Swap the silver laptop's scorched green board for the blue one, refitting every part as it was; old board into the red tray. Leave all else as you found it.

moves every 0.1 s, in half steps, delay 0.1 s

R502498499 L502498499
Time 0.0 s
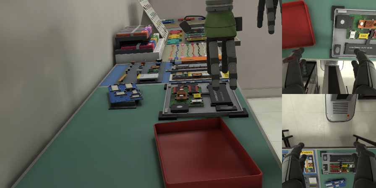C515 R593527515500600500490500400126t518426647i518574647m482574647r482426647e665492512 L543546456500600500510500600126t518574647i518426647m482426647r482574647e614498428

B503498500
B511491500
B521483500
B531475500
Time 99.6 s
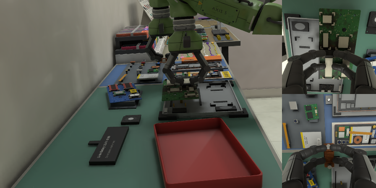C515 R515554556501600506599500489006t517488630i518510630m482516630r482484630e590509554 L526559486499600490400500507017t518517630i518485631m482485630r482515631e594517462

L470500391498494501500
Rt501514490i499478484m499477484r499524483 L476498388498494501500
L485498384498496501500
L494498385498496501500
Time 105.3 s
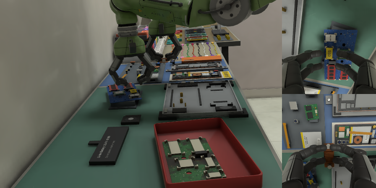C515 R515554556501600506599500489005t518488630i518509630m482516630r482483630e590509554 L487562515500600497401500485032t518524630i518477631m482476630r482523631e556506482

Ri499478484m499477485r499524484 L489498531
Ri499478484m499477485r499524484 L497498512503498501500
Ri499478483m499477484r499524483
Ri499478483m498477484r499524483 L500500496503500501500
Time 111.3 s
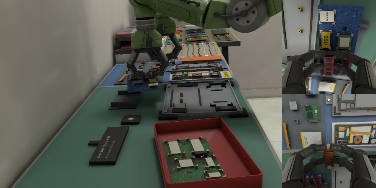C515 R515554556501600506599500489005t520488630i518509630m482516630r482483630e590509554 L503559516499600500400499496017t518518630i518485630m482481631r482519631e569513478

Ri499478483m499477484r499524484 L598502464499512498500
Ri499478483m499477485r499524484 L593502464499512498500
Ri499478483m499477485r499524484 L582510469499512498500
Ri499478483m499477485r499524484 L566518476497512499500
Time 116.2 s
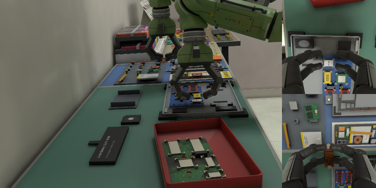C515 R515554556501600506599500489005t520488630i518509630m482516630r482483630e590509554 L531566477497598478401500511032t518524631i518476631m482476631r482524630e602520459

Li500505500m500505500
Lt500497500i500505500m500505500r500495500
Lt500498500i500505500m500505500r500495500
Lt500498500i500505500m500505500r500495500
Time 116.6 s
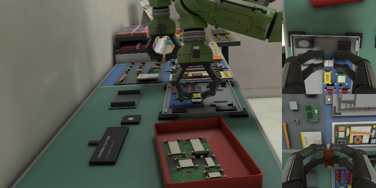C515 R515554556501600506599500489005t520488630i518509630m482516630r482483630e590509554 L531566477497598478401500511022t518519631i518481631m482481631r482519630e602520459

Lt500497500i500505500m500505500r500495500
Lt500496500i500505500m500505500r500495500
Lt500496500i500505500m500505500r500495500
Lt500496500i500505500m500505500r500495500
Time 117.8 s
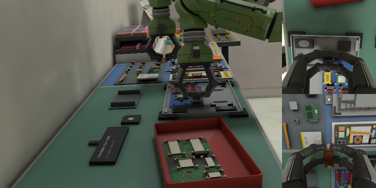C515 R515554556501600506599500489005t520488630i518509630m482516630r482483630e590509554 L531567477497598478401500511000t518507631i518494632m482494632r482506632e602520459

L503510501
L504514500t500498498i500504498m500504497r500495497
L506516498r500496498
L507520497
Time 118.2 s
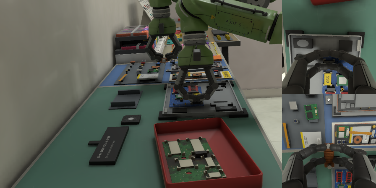C515 R515554556501600506599500489005t520488630i518509630m482516630r482483630e590509554 L531568477497598479401499511000t518507631i518495631m482495630r482506630e602521459

L507524497i500503498m500503499
L509528496t500498499r500497500
L509532496
Rt498514490i501478483m501477485r501524485 L511532495
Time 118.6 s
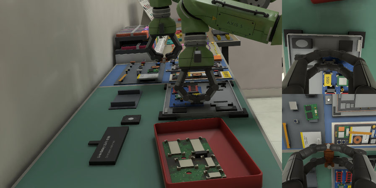C515 R515554556500600506599500489005t520488630i518509630m482516630r482483630e590509554 L532569477496598480401498511000t518508631i518495631m482494627r482506628e603522458

Ri501478483m501477485r501524485 L511532495m500502502
Rt499514490i501478483m501477485r501524484 Lt500499499m500502503r500497502
Ri501478483m501477485r501524484
Ri501478483m501477485r501524484 Lm500501503r500498503
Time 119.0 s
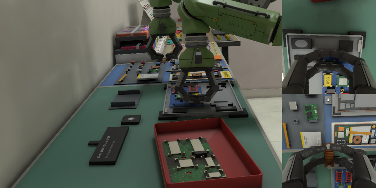C515 R515554556500600506599500489006t517488630i518509630m482516630r482483630e590509554 L532569477495598481401497511000t518508631i518495631m482495626r482507626e603522458

Li500502498
hold
L509524496
L507518497r500498503
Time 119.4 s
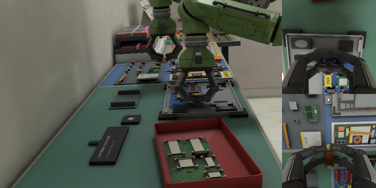C515 R515554556500600506599500489006t517488630i518509630m482516630r482483630e590509554 L532570477495598481401498511000t518508631i518495630m482495625r482507626e603522458

L506512498
L504504498m500500503r500499503
L502498499
L502494499
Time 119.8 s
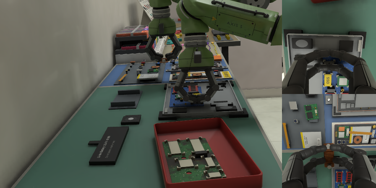C515 R515554556501600506599500489006t517488630i518509630m482516630r482483630e590509554 L532569477497598480401499511000t518508630i518495630m482494627r482506627e603522458

L502490499
L502486506
L510490544
L516498578
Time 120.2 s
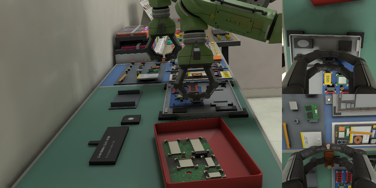C515 R515554556501600506599500489006t517488630i518509630m482516630r482483630e590509554 L532567477497598478401500511000t518508630i518495630m482493629r482507630e602520459

L511502561t500499499
L503506523r500498499
L503508501m500502499
L503510497
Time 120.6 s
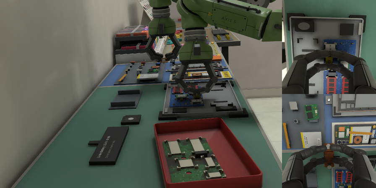C515 R515554556501600506599500489006t517488630i518509630m482516630r482483630e590509554 L533568488497597478401500511000t518508630i518495630m482493629r482507630e599520461

L504512498
L504512498
L506518498
L507522497
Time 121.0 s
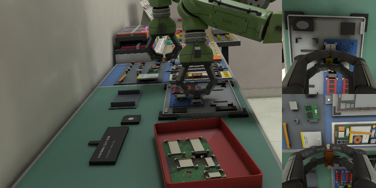C515 R515554556501600506599500489006t517488630i518509630m482516630r482483630e590509554 L533569488497598479401499511000t518508630i518495630m482494628r482506628e599521461

L509526496
L509530496m500501502
L508532494
L510532493r500499503
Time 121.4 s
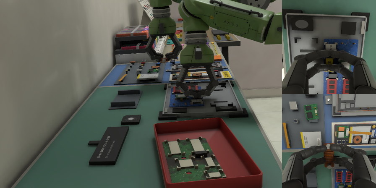C515 R515554556500600506599500489006t517488630i518509630m482516630r482483630e590509554 L534570489496598480401498511000t518508630i518495630m482494625r482507626e600522461

hold
Lm500500504
hold
Lr500499504
L509530496
L507524495
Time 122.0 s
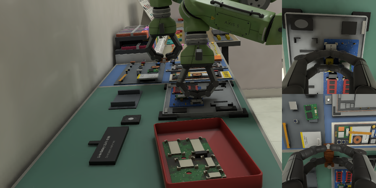C515 R515554556500600506599500489006t517488630i518509630m482516630r482483630e590509554 L534570489496598481401498511000t518508630i518495630m482494625r482507625e600522460

L507518495
L505510496
L503502497
L501498497m500499503
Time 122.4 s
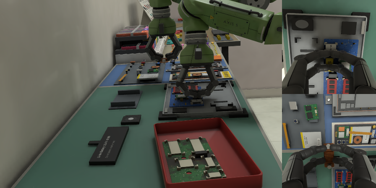C515 R515554556501600506599500489006t517488630i518509630m482516630r482483630e590509554 L534569489497598480401499511000t518508630i518495630m482495626r482507627e600522461

L501494497r500500502
L502488499
L502486499m500501500
L502490499
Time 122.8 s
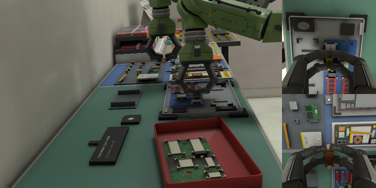C515 R515554556501600506599500489006t517488630i518509630m482516630r482483630e590509554 L533567488497598478401500511000t518508630i518495630m482493629r482507629e599521461

R502500499 L502496499r500499499
Lr500498499
Lm500502499
hold
Lt500498499
L502500499m500502500
hold
Rt502514491i499478483m499477485r499524484 Lr500498500
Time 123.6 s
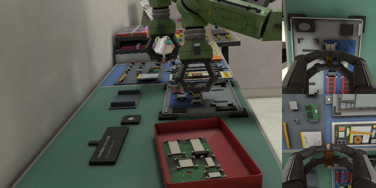C515 R515554556501600506599500489006t517488630i518509630m482516630r482483630e590509554 L533567488497598478401500511000t518508630i518495630m482493629r482507629e599520461

Ri499478483m499477485r499524484 Lm500502499
Rt501514490i499478482m499477485r499524484
hold
Lt500499499
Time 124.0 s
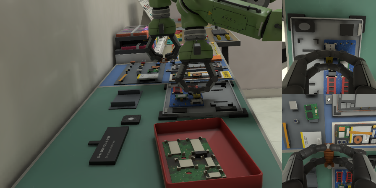C515 R515554556501600506599500489005t519488630i518509630m482516630r482483630e590509554 L533567488497598478401500511000t518508630i518495630m482494630r482507630e599520461

R503498492i499479484m499477485r499524484 L502496499
R505500482t500516488i499481487m499477485r499524484 L502486499r500497499
R508504462500504500500t500511492i500486492m500476484 L499470498502500499500
R509508435500506500500 L498452496504500500500
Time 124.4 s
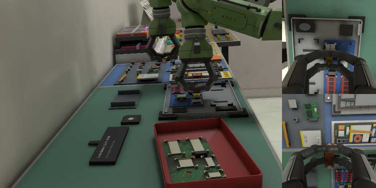C515 R515554554501600506599500489000t518491628i518503624m482516630r482484630e590509554 L533565488497598478401500511000t518508630i518495630m482494630r482507630e599519461

R510506432i500486491e500508489 L497454493506500499500e497468499
R506502465498502501500e501504491 L497478493e499482498
R503500492
hold
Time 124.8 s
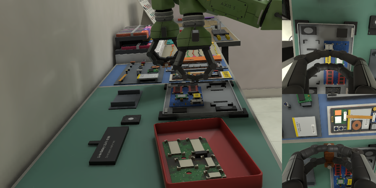C515 R517556543501600506599500486000t518491629i518502625m482516630r482484630e591510551 L532557487498598482401500511000t518508630i518495630m482494630r482506630e598514461

R501498502500500500500t500509493i500489493m500479487r500521487
Rt500505496i500494497m500485491r500516491 Lr500498499
Rt500501498i500500501m500491495r500510495
Rt500497500i500506503m500497498r500503498
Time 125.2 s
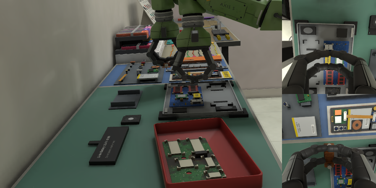C515 R517556543501600505599500486000t519491629i518502625m482516630r482484630e591510551 L532558487498598481401500511000t518508630i518495630m482494630r482506630e598515461

Rt500496501i500507504m500499499r500502499
Rt500498500i500504502m500496498r500504498
Rt500506497i500492495m500487493r500514493
Rt500513492i500482487m500478486r500522486
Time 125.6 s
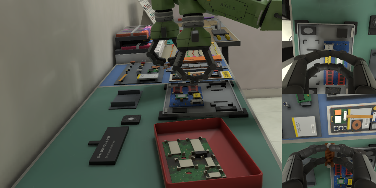C515 R517556543501600505599500486005t518487629i518508629m482517630r482483630e591510551 L532558487498598481401500511000t518508630i518495630m482494630r482506630e598515461

Rt500513492i500482487m500476484r500524484
Rt500507495i500489492m500479487r500520487
Rt500502499i500494496m500485492r500515492
Rt500498501i500500499m500491496r500509496
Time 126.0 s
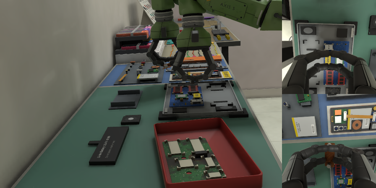C515 R517556543501600505599500486000t519492626i518503626m482517630r482484630e591510551 L532558487498598481401500511000t518508630i518495630m482494630r482506630e598515461

Rt500494503i500506503m500497499r500502499
Rt500494503i500507503m500498499
Rt500498501i500503502m500496498r500504498
Rt500507496i500491494m500487492r500514492
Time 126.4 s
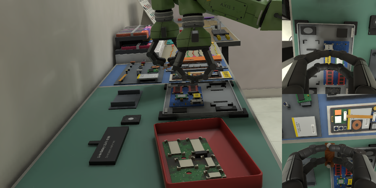C515 R517556543501600505599500486006t519486629i518508628m482517630r482483630e591510551 L532558487498598481401500511000t518508630i518495630m482494630r482506630e598515461

Rt500514491i500482487m500478486r500522485
Rt500513492i500482487m500476485r500524484
Rt500506497i500489493m500480488r500521487
Rt500502500i500494497m500485492r500515491
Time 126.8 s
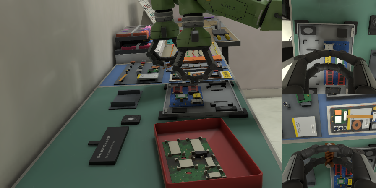C515 R517556543501600505599500486000t519492626i518504626m482516630r482483630e591510551 L532558487498598481401500511000t518508630i518495630m482494630r482506630e598515461

Rt500498501i500500499m500491496r500509495
Rt500494503i500506503m500498499r500503499
Rt500494503i500507503m500499499r500502499
Rt500497501i500504502m500497498r500504498
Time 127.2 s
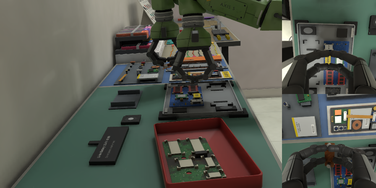C515 R517556543501600505599500486002t519488628i518506627m482516630r482483631e591510551 L532558487498598481401500511000t518508630i518495630m482494630r482506630e598515461

Rt500506496i500491494m500487493r500514492
Rt500514491i500481487m500478486r500522485 L502498499
R504500489501500502500t500513492i500482487m500476484r500524483 L502492499
R506500473502500504500t500508496i500487492m500478486r500523485e503516492 L498484496502500499500
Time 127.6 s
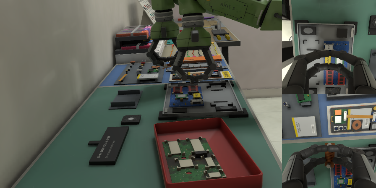C515 R517556543501600506599500486000t519492626i518503625m482516630r482483630e591510551 L532558487498598481401500511000t518508630i518495630m482494630r482506630e598515461

R508502449503498507500t500503499i500492496m500483491r500518490e509518485 L484482483504500500500
R509504424507498512500t500499501i500498499m500489495r500512494 L466486467504500500500t500498499
R512506406508498514500t500495502i500504502m500495498r500505497 L447492447506500499500
R513506394507496517500t500494503i500508503m500499499r500502499 L434496433508500499500
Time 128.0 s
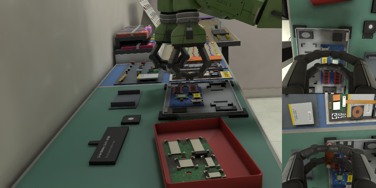C515 R518557530494599510599507487000t519490627i518503626m482516630r482483631e593513548 L527555483498599484401500511000t518508630i518495630m482494630r482506630e596514461

R515506389507496517500i500507503 L426498425511500500500
R516508391507496517500t500503498i500496497m500491495r500510494 L424498424511500500500
R514508400506496515500t500511493i500485490m500482489r500519488 L423498422509500501500
R512510412506498513500t500515491i500480486m500476485r500524484 L422498425509500501500
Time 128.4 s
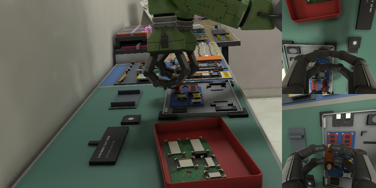C515 R521559507482597516598520491002t519488628i518506627m482517629r482484630e594516540 L511555467500600492401501511000t518508630i518495630m482494630r482506630e586513460

R510514441505498511500t500510494i500486490 L429498431510500502500
R506516469501498508500t499506498i500490494m500480489r500520488 L440496441508500503500
R504510489500498504500t499501500i500495497m500486493r500514492 L465496465
Rt500497501i500501500m500492496r500508495 L489496490501502502500
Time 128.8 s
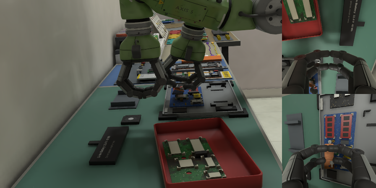C515 R522562496475595519596527493000t518492626i518503626m482516630r482484630e594517535 L496555452500600499401500511000t518508630i518495630m482494630r482506630e572510456

Rt500493503i500507503m500499499r500502499
hold
Rt500499501i500503501m500496497r500505497
R500500500t500508496i500490494m500486492r500514492
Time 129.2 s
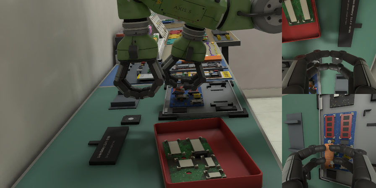C515 R522562496475595519596527493007t518486629i518509628m482517630r482484630e594517535 L496554452500600499401500512000t518508630i518495630m482494630r482506630e571510455

Rt500514491i500481486m500478485r500522485 L501500502
Rt500512492i500482487m500476484r500523484 L502500504
Rt500508496i500487492m500478486r500522486 L502498504
Rt500503499i500493496m500483491r500517490
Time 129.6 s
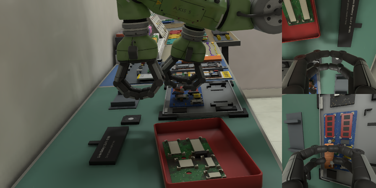C515 R522562496475595519596527493000t518492625i518503625m482516629r482484630e594517534 L496555452499600499401500512000t518508630i518495630m482494630r482506630e571510455

Rt500499501i500498499m500489495r500511494 Lt500499500
Rt500495503i500504502m500495498r500505498
Rt500494503i500508503m500499499r500501499 Lt500499499
Rt500496502i500506503m500498499r500502499
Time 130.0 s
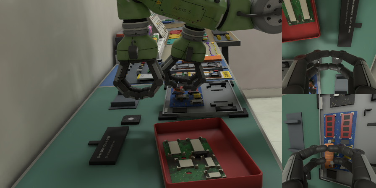C515 R522562496475595519596527493000t518489628i518505627m482517630r482484630e594517535 L496555452499600499401500512000t518508630i518495630m482494630r482506630e571510455

Rt500505497i500494496m500488493r500512493
Rt500513492i500483488m500479487r500521487 Lr500499499
Rt500514491i500481486m500476484r500524484
Rt500509494i500486490
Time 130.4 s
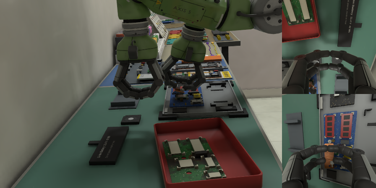C515 R522562496475595519596527493000t518492626i518504625m482517630r482484630e594517535 L495555452499600499401500512000t518508630i518495630m482494630r482507630e571510455

Rt500504498i500491494m500481489r500518489 Lr500498499
Rt500500501i500496498m500487493r500513493
Rt500496502i500502501m500493497r500507497
Rt500493504i500508504m500499500r500501500
Rr500501499
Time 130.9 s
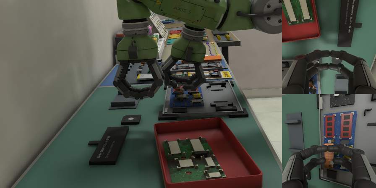C515 R522562496475595519596527493000t518490627i518504626m482516630r482484630e594517535 L495555452500600499401500512000t518508630i518495630m482494630r482507630e571510455

Rt500501500i500501500m500494497r500506497
Rt500509495i500487492m500484491r500516491
Rt500515490i500479484m500476484r500524484
Rt500511492i500483488
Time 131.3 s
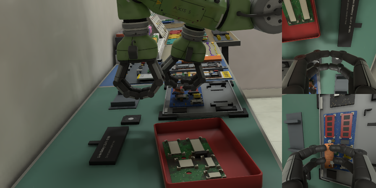C515 R522562496475595519596527493000t518489628i518506627m482517630r482484630e594517535 L496555452500600499401500512000t518508630i518495630m482494630r482507630e571510455

Rt500507496i500488492m500479486r500521486
Rt500503499i500494496m500484491r500516491
Rt500499501i500499500m500490495r500510495
Rt500494503i500505503m500496498r500503498
Rt500493503i500507503m500499499r500501499 Lr500497499
Rt500496502
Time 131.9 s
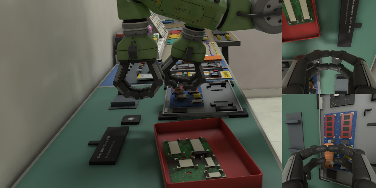C515 R522562496475595519596527493001t518488628i518505627m482516630r482484630e594517535 L496555452499600499401500512000t518508630i518495630m482494630r482507630e571510455

Rt500505497i500494496m500489494r500511494
Rt500513493i500483489m500480488r500520488
Rt500514491i500480486m500476484r500524484
Rt500509494i500486490
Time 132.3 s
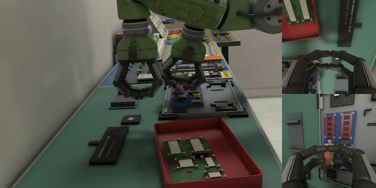C515 R522562496475595519596527493000t518492626i518503625m482516630r482484630e594517535 L496555452500600499401500512000t518508630i518495630m482494630r482506630e571510455

Rt501506497i500490493m500480488r500520488
Rt501502499i500495497m500485492r500515492
Rt501498502i500501500m500491496r500509496
Rt500493503i500507503m500498499r500502499 Lr500498499
Rt500494503m500499499r500501499
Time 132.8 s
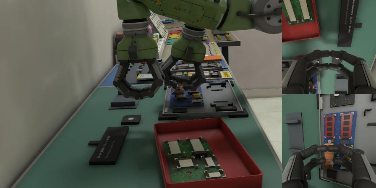C515 R522562496475595519596527493000t519491627i518503626m482516630r482484630e594517535 L496555452500600499401500512000t518508630i518495630m482494630r482506630e571510455

Rt500497501i500504502m500497498r500503498
Rt500507497i500491495m500487493r500513493
Rt500514491i500481487m500478486r500522486
Rt500514491i500481486m500476484r500524484
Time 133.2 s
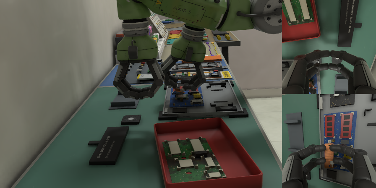C515 R522562496475595519596527493004t519487628i518507627m482517630r482484630e594517535 L496555452500600499401500512000t518508630i518495630m482494630r482506630e571510455

Rt500508495i500487491m500477486r500523485
Rt500504498i500492495m500483490r500518489
Rt500500501i500498499m500488495r500512494
Rt500496503i500504502m500495498r500506498
